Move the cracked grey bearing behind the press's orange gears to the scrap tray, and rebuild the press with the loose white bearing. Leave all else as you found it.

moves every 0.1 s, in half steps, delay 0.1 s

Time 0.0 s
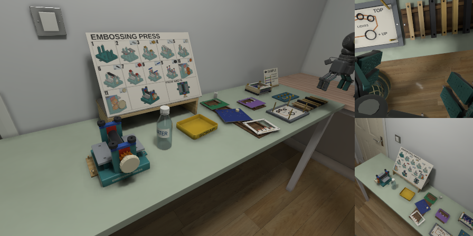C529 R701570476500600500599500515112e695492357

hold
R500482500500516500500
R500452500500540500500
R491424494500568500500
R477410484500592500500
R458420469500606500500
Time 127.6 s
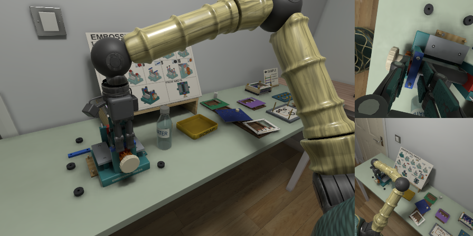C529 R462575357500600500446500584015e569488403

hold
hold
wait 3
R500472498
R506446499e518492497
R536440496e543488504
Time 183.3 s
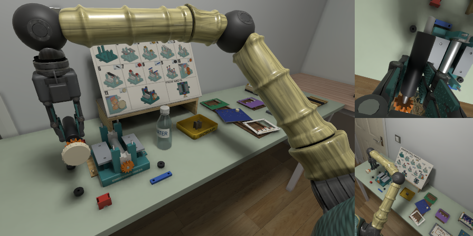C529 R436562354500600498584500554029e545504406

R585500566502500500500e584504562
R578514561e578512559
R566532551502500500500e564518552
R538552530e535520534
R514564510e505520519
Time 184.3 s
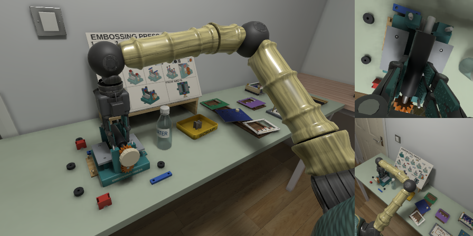C529 R455579368500600500584500555029e562510422

hold
R500498498
R500502498
R500506498
R500510500
R500510500
R500508498
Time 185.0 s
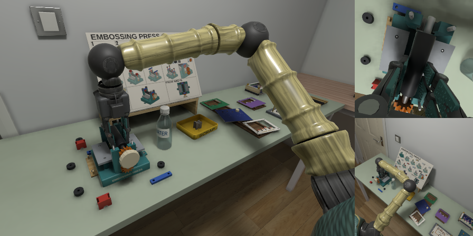C529 R455581368500600500584500555029e561511422

R500508498
R500510498
R500510498
R500508498
R502506500
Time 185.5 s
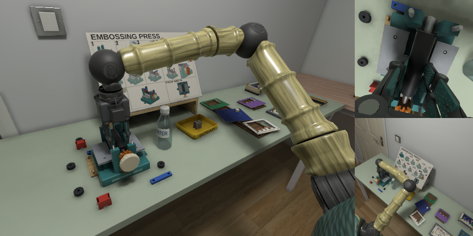C529 R454584368500600500584500555029e560511422

R502504500
hold
hold
R500502500500500500512
hold
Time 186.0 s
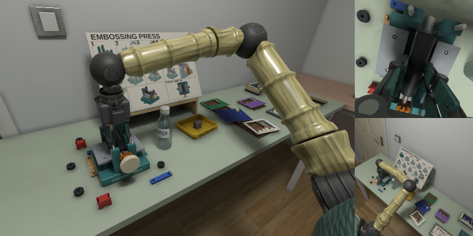C529 R455585368500600500584500555031e560512423

hold
hold
R500490498
R500462498e504494497
R500434498500496500500e509486494
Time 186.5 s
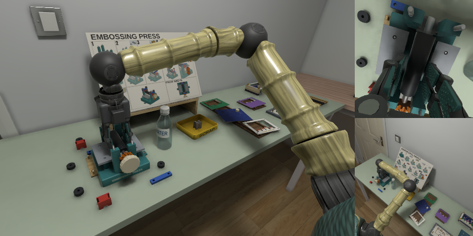C529 R454582368500600500584500555042e561511422

R500414498500484500500e510482490
R487412506502468500494e498488488
R449438523500444500500e466508490
R412470542500428500500e435526487
R393494551500426500500e420536484
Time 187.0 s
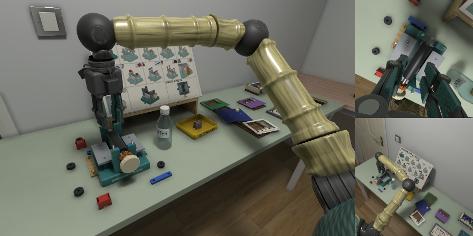C529 R444564373500600500556500583036e555511420

R389502552502428500500e415540479
R389504552502428500500e412540471
R391514552502428502500e415544468
R406538545500422502500e427552476
R425558538500416502500e439558488
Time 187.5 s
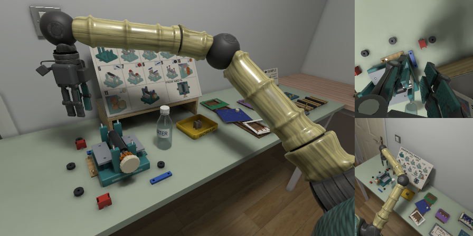C529 R416567387501600499491501600036e533523412

R455586522502422502500e465556508
R483608507502434502500e488554524
R498606500500458502500e499546527
R500584500500486502500e502534520
R500546498
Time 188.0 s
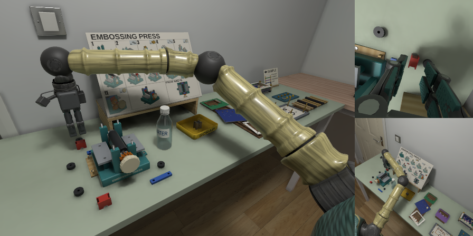C529 R410591390500600500445500584036e527536416

hold
R502498500
hold
hold
hold
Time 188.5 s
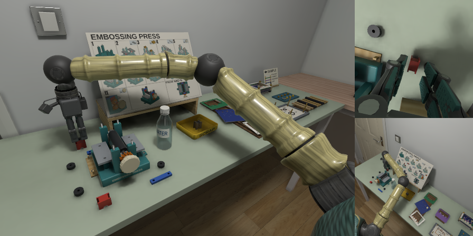C529 R411593390500600500446500584036e528537417

R500516500500500500496
R500532500
R500534500
R502522500
R502508500
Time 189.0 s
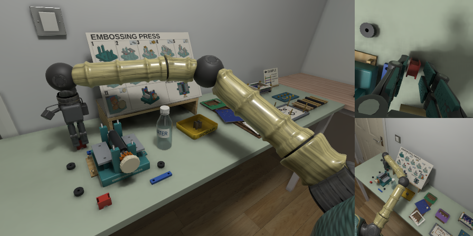C529 R411599390500600500446500584032e527539418

hold
R500500500500500500480
hold
hold
hold
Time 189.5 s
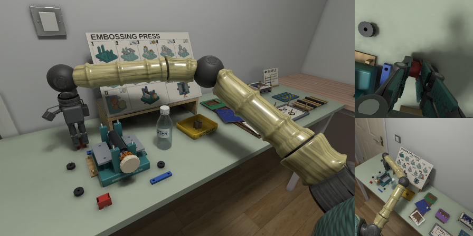C529 R411600390500600500446500584019e528539418

hold
R500498498
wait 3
R500472500e500496498
R500444500e503484493
R502416498e501470486
R501404496e501466482
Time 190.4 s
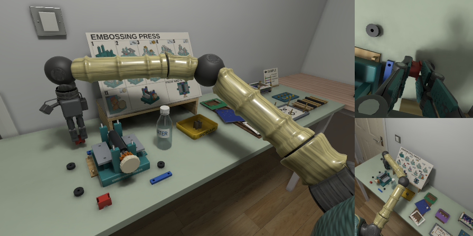C529 R411589390500600500446500584019e528535416

R502396498e502460477
R508398499e504460479
R528404495e521460490
R549416491e540460507
R577440490e562468530
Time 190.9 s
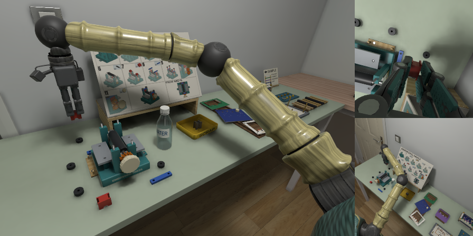C529 R416563389500600500446500584019e533524414

R595468487e577480547
R605490485e582490552
R601504486e580498551
R573530489e556512541
R539554493e530522529
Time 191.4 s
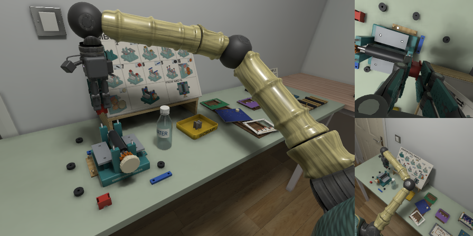C529 R441561386499600500446499584019e553522427

R514556498
R502538500
R500516498
hold
hold
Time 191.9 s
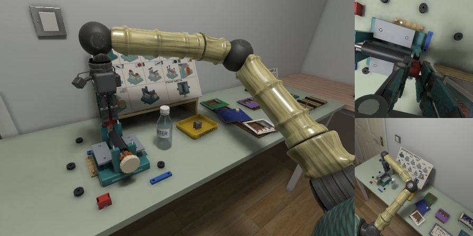C529 R443570386500600500446500584019e554525429

hold
R502500498
R502504498
R500506500
R500510500
R500510500
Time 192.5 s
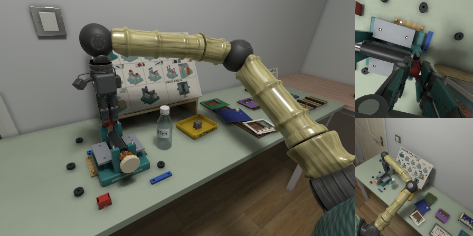C529 R443571386500600500446500584019e554526429

R500510498
R500510498
R500512500
R500512500
R502512500
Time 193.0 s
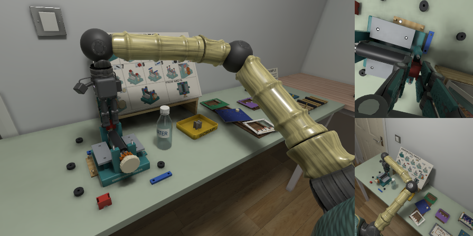C529 R443574386500600500446500584019e554527430

R502510498
R500510498
R500510500e497510505
R500510500
R500510500
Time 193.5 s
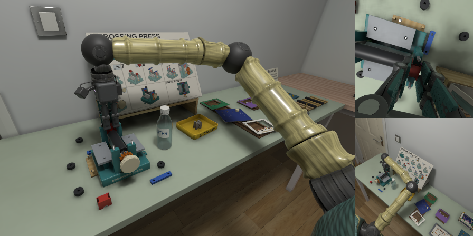C529 R443577386500600500446500584019e554528431

hold
hold
R500500500
hold
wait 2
R500500498500500500510
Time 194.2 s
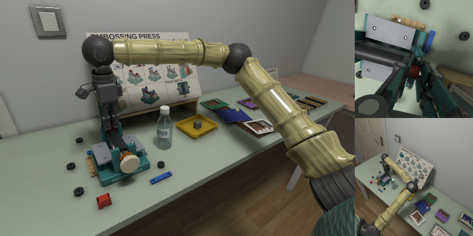C529 R443578386500600500446500584019e554528431

hold
hold
hold
R500494500
R500472500
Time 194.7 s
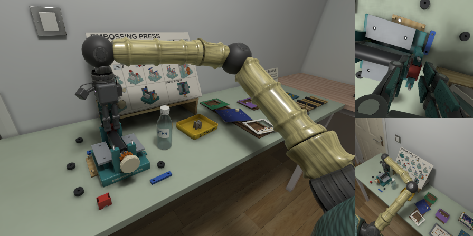C529 R443577386500600500446500584030e554528431

R501446494
R506434466e497472482
R511442437502500500506e492470477
R515466410e485470472
R519488391500500500500e481474471
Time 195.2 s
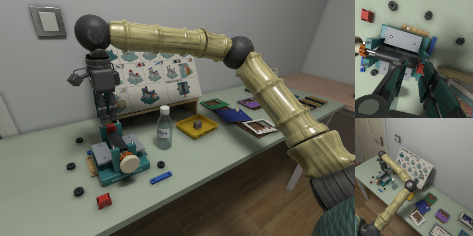C529 R445564374500600500445500584036e553521425

R520500385e478476469
R520500385e476474466
R520502383e471474462
R520510385e469476463
R518534395e468488467
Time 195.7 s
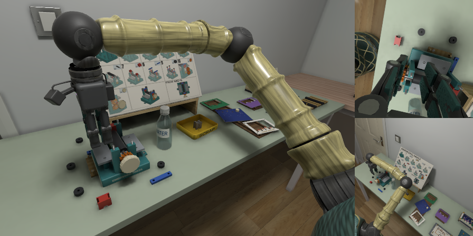C529 R451565342500600501446499584036e546513416

R516560416e468502477
R508588454e471520495
R501604486e477534510
R500600500e482538515
R500582502e486532513
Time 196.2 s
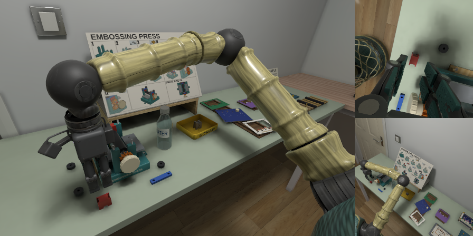C529 R453588331500600500446500584036e538519414

R500542500
R500514500
R500500500
hold
R500502500500500500496
R500516500
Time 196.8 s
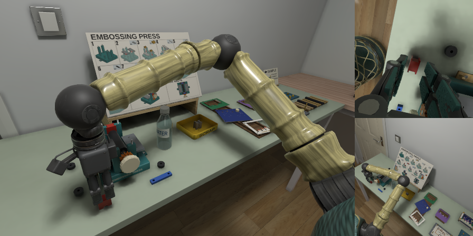C529 R453593331500600500445500584036e538521415

R500528500
R500530500
R500522500
R500512500
hold
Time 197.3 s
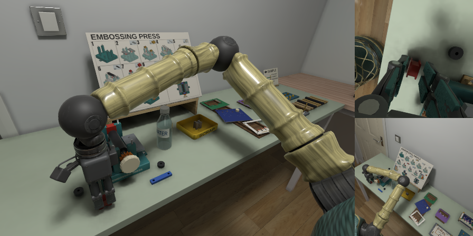C529 R453599331500600500445500584032e536522415

hold
R502498498500500500480
Re496506503
hold
hold
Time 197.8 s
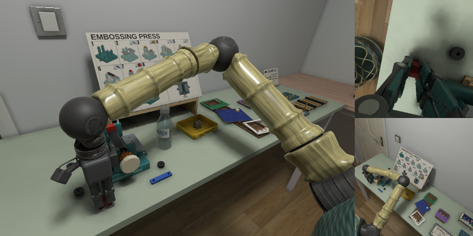C529 R453600331500600500445500584020e536523416

R500500500
hold
hold
R500470500
R500436498
R502408498e516468489
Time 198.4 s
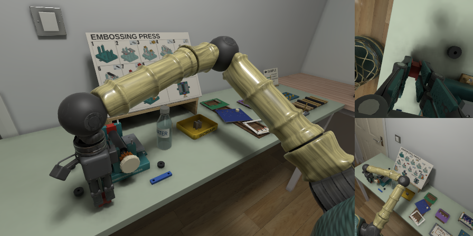C529 R453593331500600500445500584020e538520415

R500396500e518468489
R501388504e520464486
R504390511e525466490
R513404536e536476506
R522424567e549490526
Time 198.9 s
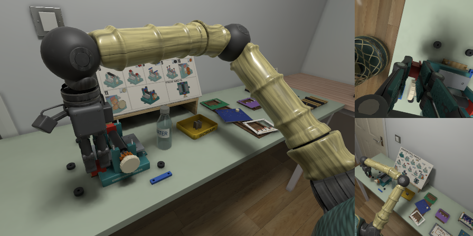C529 R454564334500600500445500584020e545512414

R531456592e559508546
R532488600e560522554
R525526581e545530549
R515552552e527532536
R506552523e510524521
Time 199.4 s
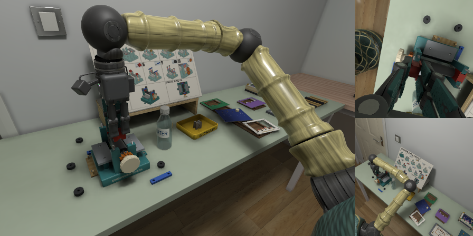C529 R461564356500600499445500584020e558517426

R503538506e500514510
R502518498
R500506498
hold
hold
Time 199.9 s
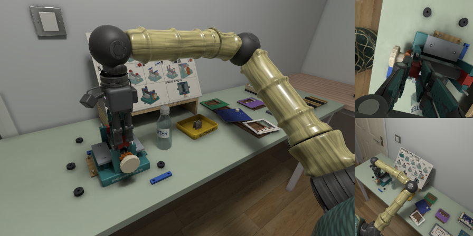C529 R461570357500600500445500584020e559519428

hold
R502502498
R502506498
R500508500
R500510500
R500510500
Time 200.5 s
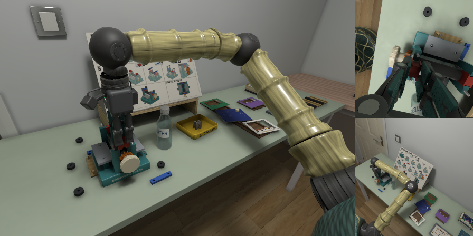C529 R462571357500600500445500584020e559520428

R500510498
R500512498
R500512500
R500510500
R500510500
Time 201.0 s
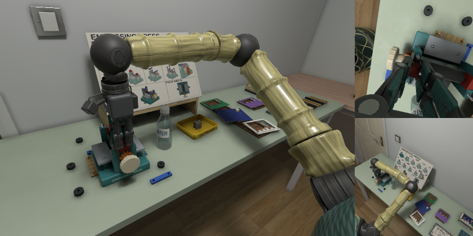C529 R462574357500600500445500584020e558521428

R500512498
R500512500
R500512500
R500510500
R500506500
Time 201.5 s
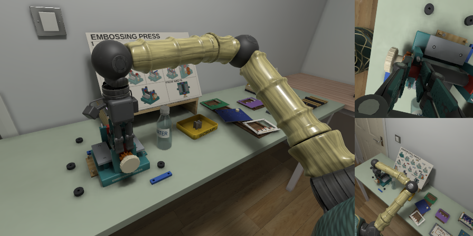C529 R462577357500600500445500584020e558521429

R500504500
Re496508503
hold
hold
R500500500
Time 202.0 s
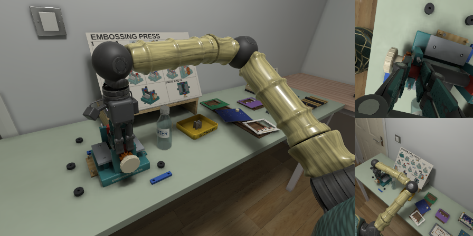C529 R462577357500600500445500584020e558522429

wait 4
R500500500500500500510
hold
hold
hold
R500482498
R500456498
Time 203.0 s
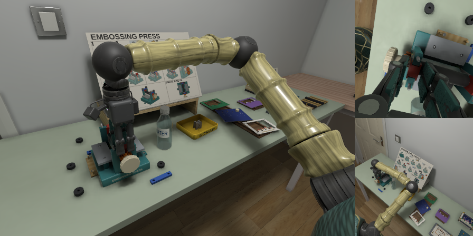C529 R462577357500600500445500584030e558522429

R519438495
R552438493e535482504
R584456493e556494520
R606490491e568504529
R602528490e565516533
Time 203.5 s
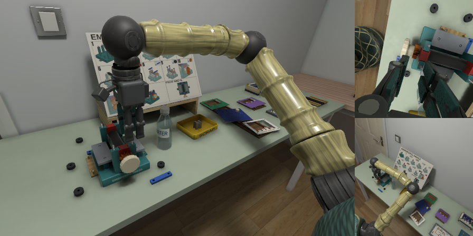C529 R475564356499600500446500584030e570518432

R579566490e544530533
R548598496e519538527
R520616498e496544521
R504610499500500498500e485540517
R500594498e484532511
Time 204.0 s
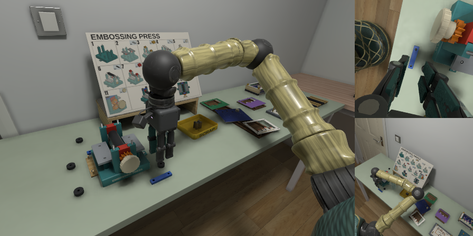C529 R490587354500600500445500584030e575528439

R502564498e489522508
R502528500
R500506500
hold
hold
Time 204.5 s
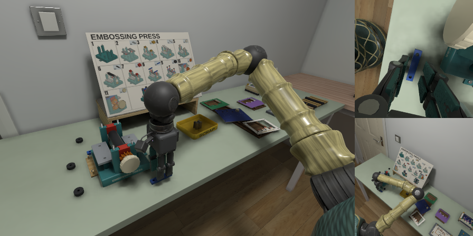C529 R490598355500600500445500584030e573531440

R500516500500500500497
R500530500
R500532500
R500522500
R500510500
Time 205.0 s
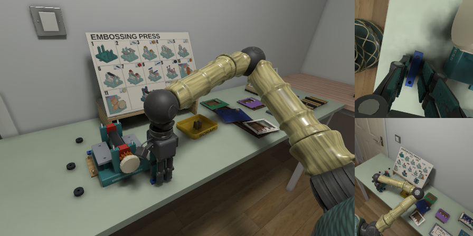C529 R490604355500600500445500584027e572533441

hold
hold
R500500498500500500482
hold
hold
hold
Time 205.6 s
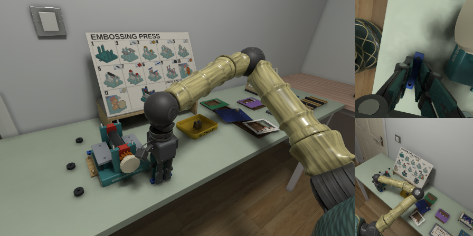C529 R489604355500600500445500584015e572533440

hold
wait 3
R500470500e506494499
R500438500e511484494
R502412498e514472489
R500398498e514464485
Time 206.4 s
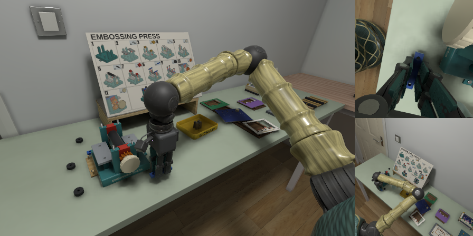C529 R490593355500600500445500584015e575529439

R496390499e511460484
R490390500e502462479
R465402500e485462472
R438420503e463464466
R408452506e441474464
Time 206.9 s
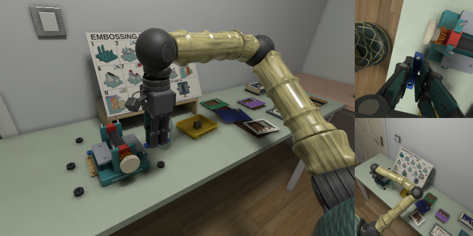C529 R482565355500600500445501584015e573519433

R396484508e431486466
R406512507e436498473
R428530505e450506482
R462536503e473510495
R488532502e491512504
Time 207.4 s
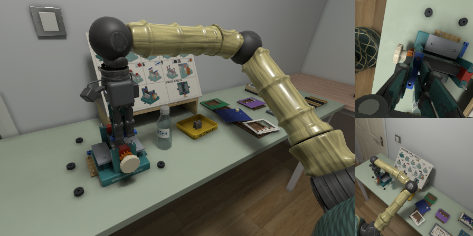C529 R462568357501600500445501584015e559518427

R500520500
hold
hold
hold
hold
R500504500
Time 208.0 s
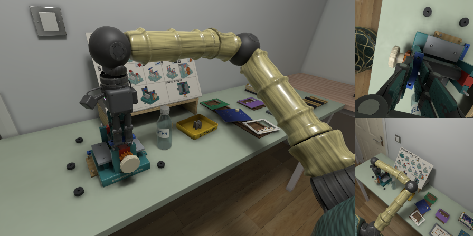C529 R461570357500600500445500584015e558519428

R500506500
R500508500
R500510500
R500512498
R500512500
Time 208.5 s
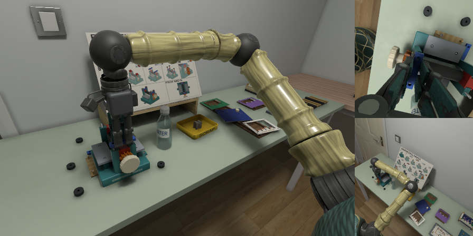C529 R462573357500600500445500584015e558520428

R500510500
R500510500
R498512500
R500510500
R500504500
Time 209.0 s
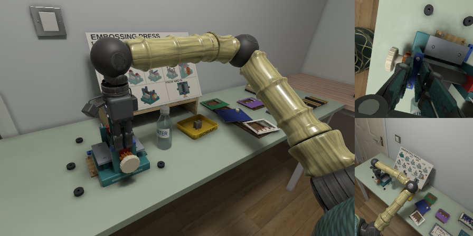C529 R461575357500600500445500584015e558521428

hold
hold
R500500500
hold
hold
hold
R500500500500500500510
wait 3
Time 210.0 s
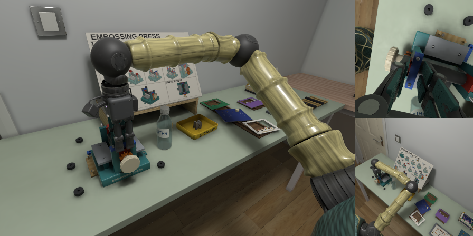C529 R461575357500600500445500584025e558521428

R500490498
R500466498
R491446504
R457446520e480488481
R423462534502500500506e457498477
